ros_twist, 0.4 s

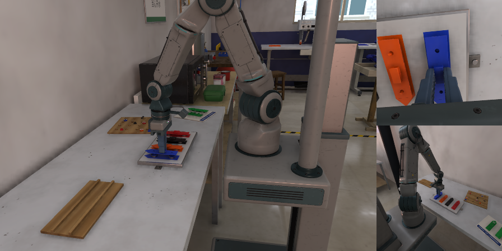R 406 38 49, 1 0 -100, 3 100 0, 13. Base. Camera 127 945 499, 18 -92 -36, -98 -18 -3

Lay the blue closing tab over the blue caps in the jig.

twist: {linear: {x: 0.001, y: 0.000, z: -0.018}, angular: {x: 0.00, y: 0.00, z: 0.00}}
gripper: {position: 0.000}
cmd_vel: {linear: {x: 0.000, y: 0.000}, angular: {z: 0.000}}
